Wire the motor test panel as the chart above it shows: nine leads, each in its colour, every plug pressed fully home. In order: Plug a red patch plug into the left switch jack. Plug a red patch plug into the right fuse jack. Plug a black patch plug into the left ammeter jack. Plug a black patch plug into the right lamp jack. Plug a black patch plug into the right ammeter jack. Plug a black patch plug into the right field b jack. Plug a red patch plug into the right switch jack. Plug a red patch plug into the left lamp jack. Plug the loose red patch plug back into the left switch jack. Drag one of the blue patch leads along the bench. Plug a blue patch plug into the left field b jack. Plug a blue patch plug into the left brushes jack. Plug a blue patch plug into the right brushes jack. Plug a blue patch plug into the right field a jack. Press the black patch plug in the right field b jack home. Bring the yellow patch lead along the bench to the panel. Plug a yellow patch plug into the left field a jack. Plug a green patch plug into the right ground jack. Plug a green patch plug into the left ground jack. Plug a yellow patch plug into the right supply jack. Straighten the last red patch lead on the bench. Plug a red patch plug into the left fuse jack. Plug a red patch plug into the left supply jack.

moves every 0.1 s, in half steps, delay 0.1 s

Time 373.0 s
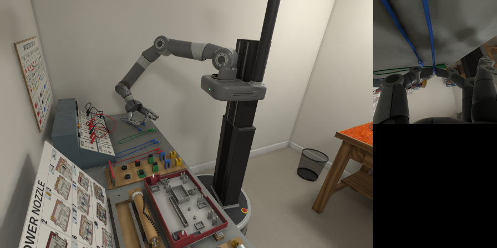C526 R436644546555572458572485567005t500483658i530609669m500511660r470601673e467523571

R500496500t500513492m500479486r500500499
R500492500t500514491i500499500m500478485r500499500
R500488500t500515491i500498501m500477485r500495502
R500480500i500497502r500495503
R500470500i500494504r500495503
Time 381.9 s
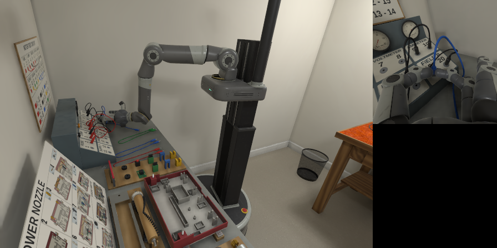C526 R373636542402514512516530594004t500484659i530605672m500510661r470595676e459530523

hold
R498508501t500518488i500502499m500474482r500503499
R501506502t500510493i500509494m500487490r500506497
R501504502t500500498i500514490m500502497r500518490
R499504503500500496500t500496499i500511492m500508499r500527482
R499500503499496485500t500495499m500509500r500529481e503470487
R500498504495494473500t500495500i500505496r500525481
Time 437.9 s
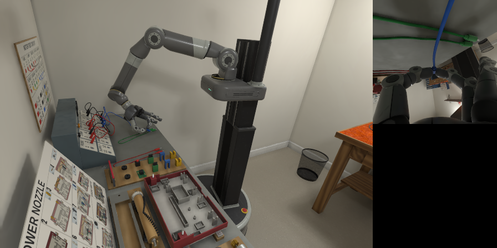C526 R449638516566573480547480586004t500483658i530609669m500511660r470600674e461509523

R475450490499492530500i500493504r500497501
R469452489501490533500i500493504r500497501
R464454487501488533500i500494503r500497501
R461454486501488533500t500508496i500495502m500488494
R460454487501488533500t500507496m500489494
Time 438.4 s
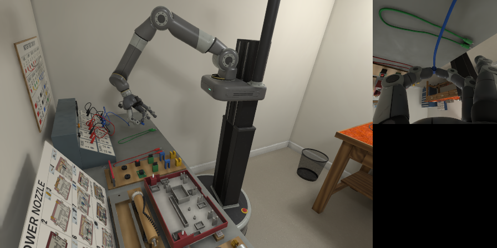C526 R440625513543589485543494590004t500483658i530600674m500511660r470595676e469487520

R458456488501488533500i500496502
R455462487503488532500
R456466489506488533500
R459470490507490535500
R460474491507492535500t500508495m500487493
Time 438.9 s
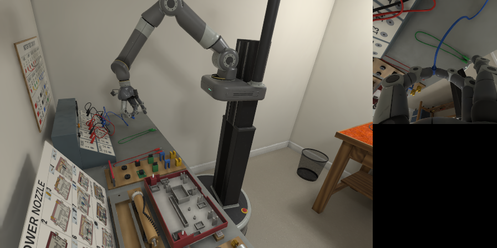C526 R428615510515599491532504595004t500483658i530595676m500511661r470595676e480472516

R462480492507494535500t500510494m500485491
R464488496507496535500t500511493m500483489
R469494496507498535500t500512492m500481488
R472496498507502535500t500514491m500479486
R475500499507504537500m500478486
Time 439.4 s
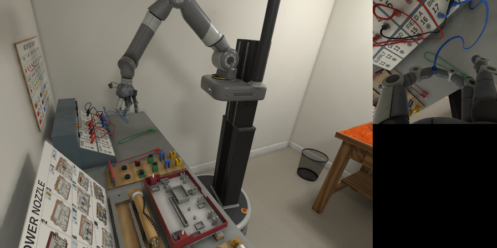C526 R417611508482598497526508596004t500484658i530595677m500511661r470595676e488464512

R478506500507504537500t500515491
R481508498507504535500m500477485
R483510502505504536500
R484512504506504538500e492518471
R486514503505506536500e487528462
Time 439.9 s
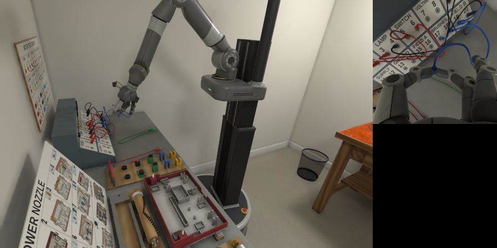C526 R410612509450587503526511596004t500484658i530595677m500511661r470595676e490464507

R488516499505506536500e482536464
R489520501505506536500e476546463
R488520504503506537500e471556461
R488520504503506537500
R490524503503506537500
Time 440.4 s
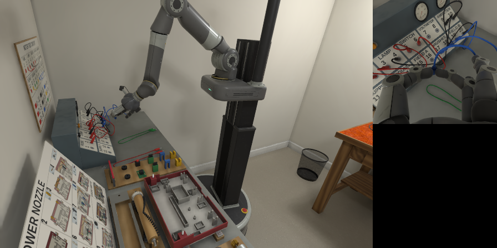C526 R406616509425565509526517595004t500484658i530595677m500511661r470595676e485474498

R489526501501506538500
R489528501501506538500
R489530501501504538500
R489534501500504536500
R489536501500504536500
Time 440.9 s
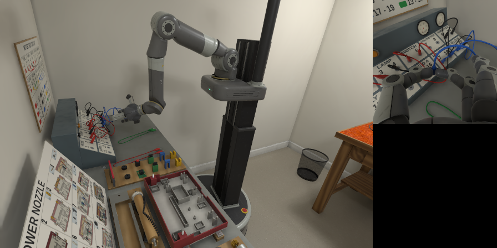C526 R402621509408537513523524594004t500484659i530595677m500511661r470595676e476496488

R488536499499504532500
R490536498499502525500
R489536497501502515500
R487534496t500514492i500499500m500478486
R492520497t500511494i500498501m500483490r500498501
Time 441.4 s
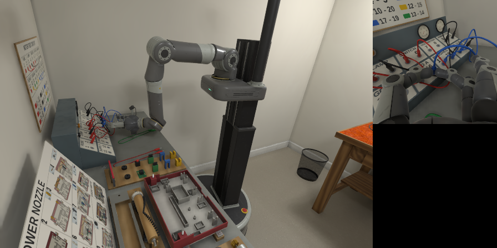C526 R398630508402516516520529594004t500484659i530595677m500511661r470595676e472521482

R498506501498500501500t500509495i500497501m500486492r500497501
Rt500508495i500499500m500487493r500498501
Rr500500501
Ri500501499r500501500
Rr500501499
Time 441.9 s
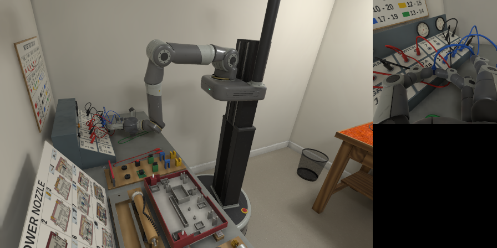C526 R398632508402515516520530593004t500484659i530593677m500511661r470593677e472524482

hold
R500496500
R502488504
R497480508
R486476512
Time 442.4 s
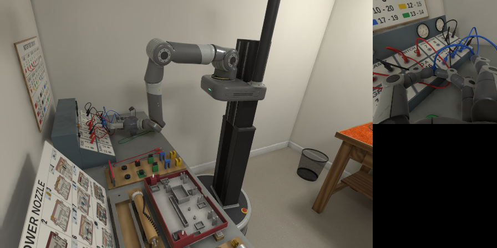C526 R398630509402515516520530593004t500484659i530593676m500511661r470594676e472523482

R482480509
R489490505
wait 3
R501498502
R498500501
R487516497
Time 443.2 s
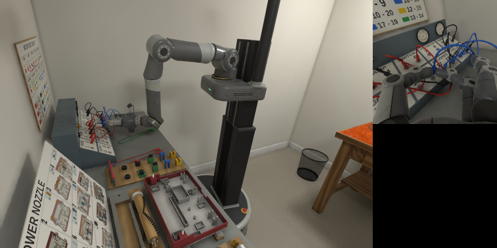C526 R395627511402515516520530593004t500484659i530593676m500511661r470594676e472519484

R478534493
R483530493
R493516495t500509495i500501500m500486492r500501500
R497508499m500487492
R497508499
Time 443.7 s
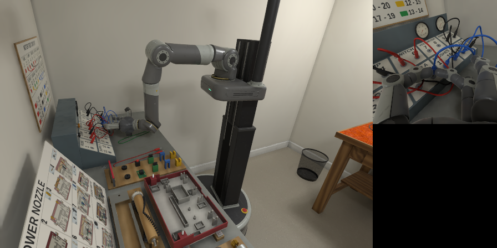C526 R392632509402515516520530593004t500484659i530594676m500511661r470594676e471525484

R496508497
R496506497
Rm500486492
hold
Rt500511494m500484490
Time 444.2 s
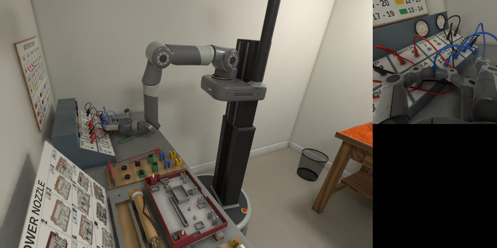C526 R391634509402515516520530593004t500484659i530595676m500511661r470595676e470527484

Rt500512493m500482489
Rt500515491i500501500m500478485
R498504501t500518488m500472480
R497506499t500519487m500471478
R497508499t500520487i500499500
R497510499
R497510499
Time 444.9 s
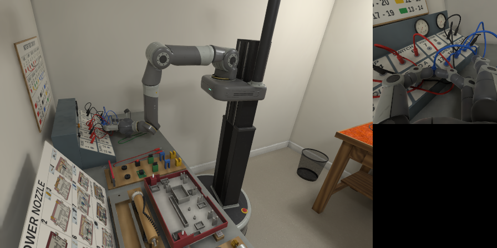C526 R390635509402515516519530593004t500484659i530595676m500511661r470595676e470527484

R498508501
hold
hold
hold
R498504501t500518488i500503499m500473480r500503499
R501500502t500509493i500514493m500486489r500514493
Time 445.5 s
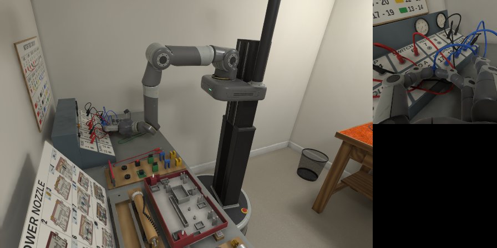C526 R390635509402515515519530593004t500484659i530594676m500511661r470595676e470528485

Rt500499498i500526484m500501497r500521487
R501500502501500497500t500496499i500522486m500508499r500525483
R499498503499496485500t500495499i500516489m500509499r500520485
R499496503495494473500i500509492m500509501r500516487
R497494504493492468500t500498500m500503500r500512490
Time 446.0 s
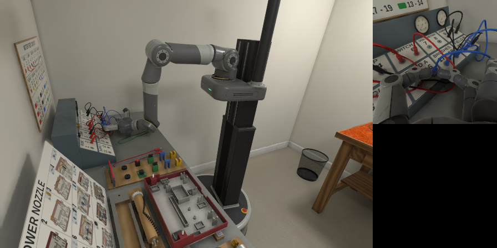C526 R390635509403522514520529594013t500481658i530620661m500517660r470620660e470524485

R497492504494490467500i500503497r500506495
R497490504496490466500m500499500r500500501
R496490502493490465500
R497492504493492465500
R497492504495490464500r500498502
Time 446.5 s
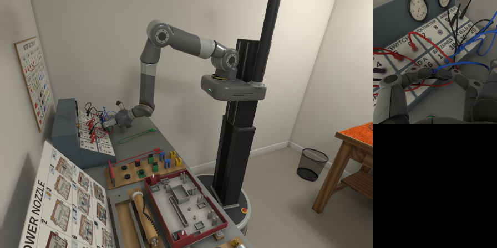C526 R390634509414551504521528594016t500479658i530625657m500519660r470626656e470504494

R496492502495490464500r500499501
R497492504494492467500e507450544
R499494503496494479500e504470529
R498496501
hold
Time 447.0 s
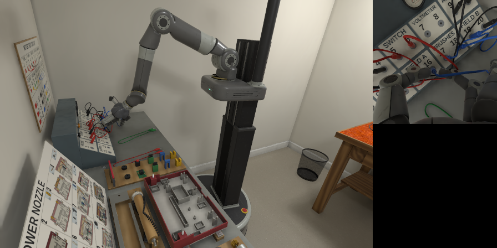C526 R390633510430571497521526594016t500479658i530624657m500519660r470625657e471491504

hold
hold
hold
R500498500
Rt500504500m500496500
Rt500505500m500495500
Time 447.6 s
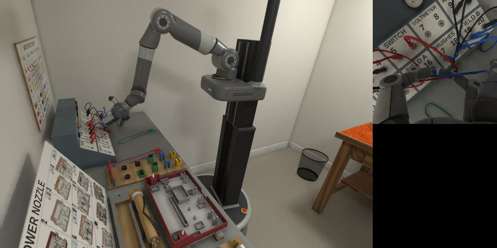C526 R390632510430571496521526594016t500479658i530624657m500518660r470625657e471491504

hold
Rt500504500m500495500
Rt500503500m500495500
Rt500503500m500495500
Rt500502498i500499501m500495497r500499501
Rt500510494i500495504m500484490r500495504
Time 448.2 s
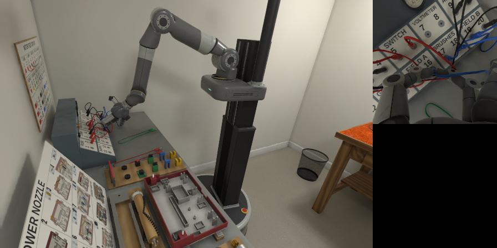C526 R390632510430571496521526594005t500484658i530624657m500512661r470625657e471490504

Rt500516489i500493506m500475482r500493506
Rt500518488i500492506m500472480r500493506
Ri500492506r500492506
Rt500518488i500492506r500492506
Rt500519488i500492505r500492506
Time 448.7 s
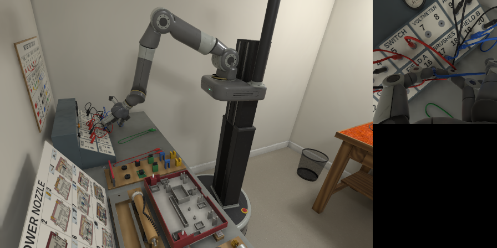C526 R390632510430571496521526594004t500484658i530616663m500512660r470617663e471490505

R498506501i500492505r500492505
R496510500i500492505r500492505
R494516496i500492505
R491520496i500492504r500493504
R490524494i500492504
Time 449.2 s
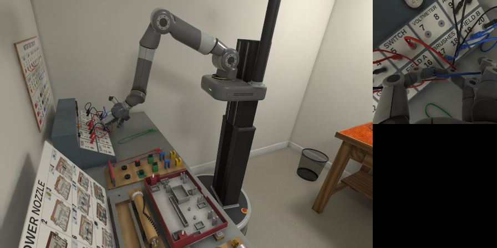C526 R390633510429571496521526594004t500485658i530605671m500512661r470605671e471491505

R489524497i500493504r500495503
R492520497
hold
hold
hold
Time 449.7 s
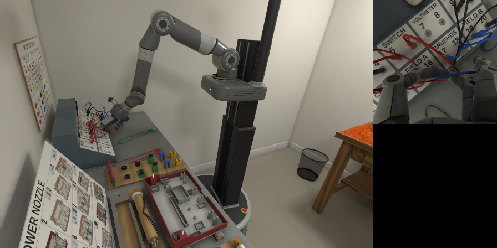C526 R389634509429571496521526594004t500485658i530596676m500512660r470599675e470493505

hold
hold
hold
hold
hold
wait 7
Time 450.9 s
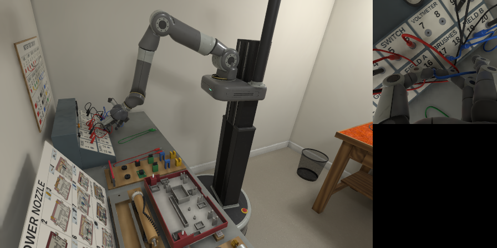C526 R388635509429571496521526594003t500485658i530595676m500511660r470599675e470493504

hold
hold
hold
hold
hold
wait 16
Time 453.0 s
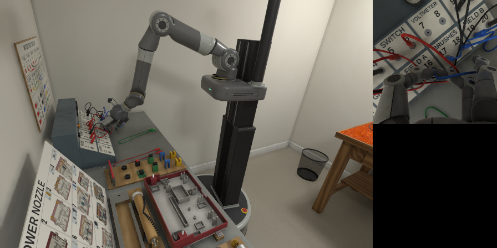C526 R388635509429571496521526594000t500486657i530595676m500510659r470599675e470494504

R503502501m500474482
R505496502t500513492i500505497m500479486r500505497
R505494502t500502497i500517491m500494495r500513492
R505492502t500493500i500521488m500508500r500523484
R513486503t500491500i500519487m500511500
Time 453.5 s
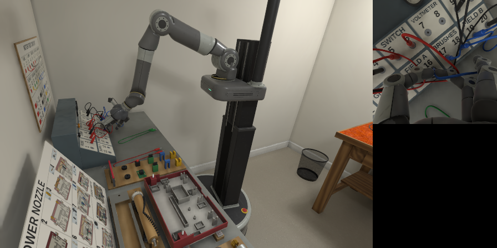C526 R389635509430571496521526594000t500486657i530600674m500510660r470603673e470492504

R522478504t500490501i500511491m500513501
R530468502498498501500t500494501m500507501r500506494
R537458501492496502500t500498501i500506495m500502501
R540446504483492506500e515448555
R542436508475490508500t500501500m500499500r500502499
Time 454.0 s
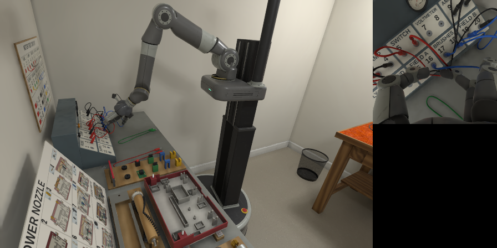C526 R395627509429570494520528594021t500477658i530615665m500521660r470623658e474484508

R543432505471488508500i500505496
R539428507467486510500i500505496
R539428507465484511500i500505496
R538428508465484511500i500504496
R535432507470486511500e529476593
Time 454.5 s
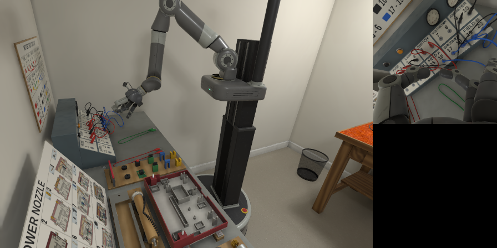C526 R407608511425559469507553584019t500478658i530622660m500520660r470625657e479471532

R530442507475488508500e530482590
R516466505485492506500e518492562
R504488503
hold
R499500498498498501500
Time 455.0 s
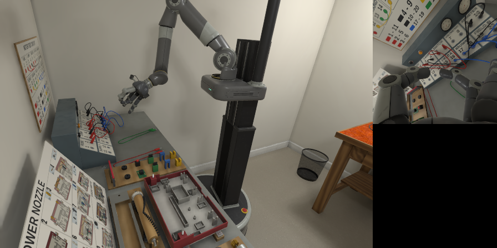C526 R413595512425547454497567574019t500478658i530624657m500520660r470625657e485466549

hold
hold
R497486520504502498500
R491472545510506497500
R481480568519512493500
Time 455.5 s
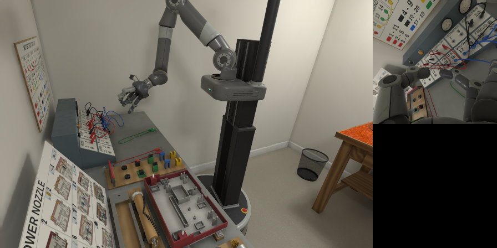C526 R413594513425548454497567574019t500478658i530624657m500520660r470625657e487465550

R464498584524516490500
R452512585524516490500e504492478
R448522587523516488500e491504478
R447528585520516487500
R445534582518520486500
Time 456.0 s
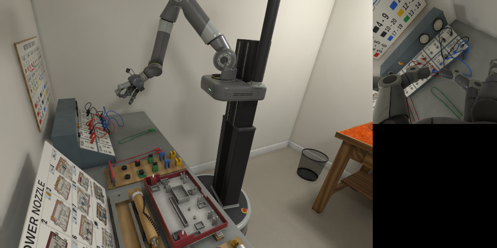C526 R403595536425561474512551585019t500478658i530624657m500520660r470625657e490460546

R442542575515524486500
R438548563512524485500
R445552546511522486500e457544482
R456552527510520488500e459546472
R467546510505512493500e465542471
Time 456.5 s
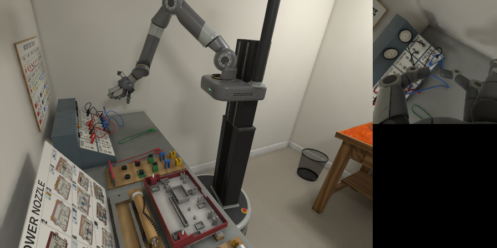C526 R387607555431573496534537586019t500478658i530624657m500520660r470625657e481470545

R477538498e471536479
R487522497e484520486
Re494506492
hold
hold
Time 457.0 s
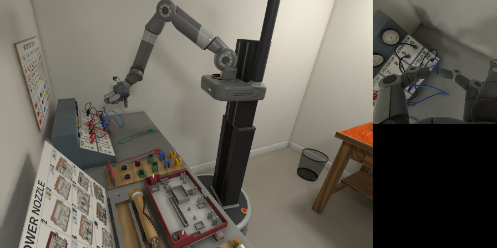C526 R381615556434575501540534585019t500478658i530624657m500520660r470625657e475478541

R494520496503502501500
R487540491
R481550485
R478546487
R478540491
